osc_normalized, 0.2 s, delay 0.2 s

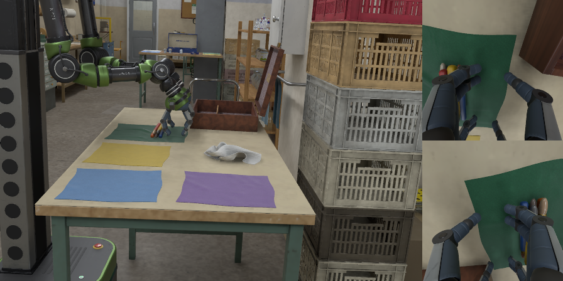R 518 -75 878, 0 0 -100, -100 6 0, 41, tips 0 -29 145, 12 28 147, -12 29 147. L 518 74 878, 0 0 -100, 100 5 0, 39, tips 0 29 145, 12 -27 146, -12 -28 147. Base. Camera 666 -1804 1286, -1 97 -25, 100 2 5

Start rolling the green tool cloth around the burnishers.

[-0.001, -0.004, -0.011, 0.000, 0.000, 0.000, 0.36, 0.000, 0.000, 0.000, 0.000, 0.000, 0.000, 0.000, 0.000, 0.000, -0.001, -0.002, -0.014, 0.000, 0.000, 0.000, 0.37, 0.000, 0.000, 0.000, 0.000, 0.000, 0.000, 0.000, 0.000, 0.000, 0.000, 0.000, 0.000]
